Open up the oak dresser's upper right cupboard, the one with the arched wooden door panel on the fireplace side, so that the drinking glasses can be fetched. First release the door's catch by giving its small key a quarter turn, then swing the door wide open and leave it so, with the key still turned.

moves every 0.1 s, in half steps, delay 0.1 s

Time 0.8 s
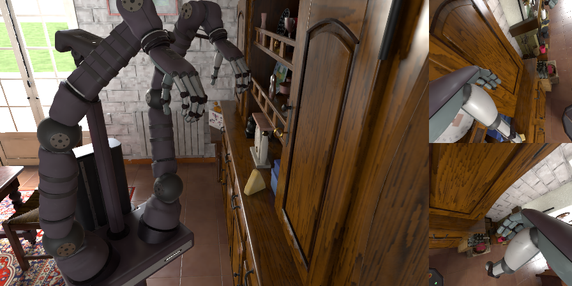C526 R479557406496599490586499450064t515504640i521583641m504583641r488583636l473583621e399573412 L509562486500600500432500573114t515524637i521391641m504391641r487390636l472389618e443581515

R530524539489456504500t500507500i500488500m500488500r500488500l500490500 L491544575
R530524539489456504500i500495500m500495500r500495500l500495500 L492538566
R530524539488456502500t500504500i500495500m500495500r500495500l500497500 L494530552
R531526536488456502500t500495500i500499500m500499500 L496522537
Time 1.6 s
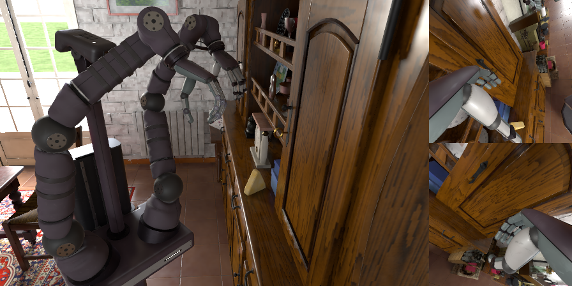C526 R491566420502596473600498502037t515515639i521566640m504567640r488568636l473571621e397572410 L507572504500600500432500573114t515524637i521391641m504391641r487390636l472389618e435588524

R529524537489456497500t500502500i500501500m500501500
R531526536488456496500m500501500
R532526538488456496500m500501500
R532526538487456494500
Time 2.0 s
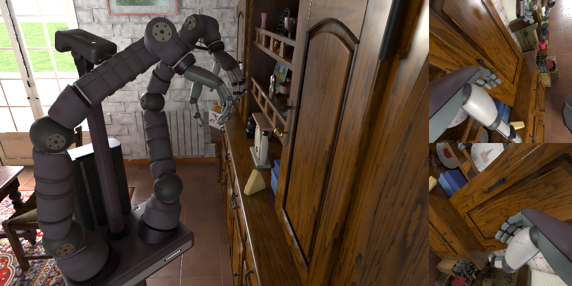C526 R497571427512594468596498529036t515517639i521567640m504568640r488568636l473571621e396572409 L507572504500600500432500573114t515524637i521391641m504391641r487390636l472389618e435588524

R531526536489458493500
R531526536489458491500
R530526534488458489500
R531526536488456489500
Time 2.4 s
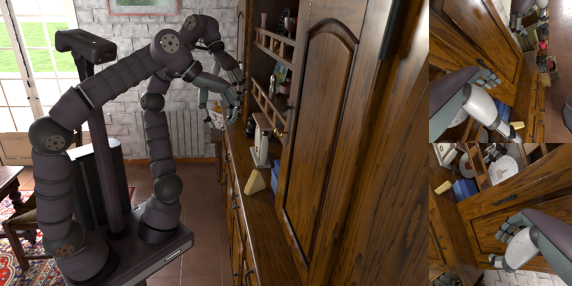C526 R504575434525590465585497553036t515517639i521567640m504568640r488568636l473571621e396572408 L507572504500600500432500573114t515524637i521391641m504391641r487390636l472389618e435588524

R532526534487458487500
R533526535489458487500
R533528535489460485500
R532528534491460484500
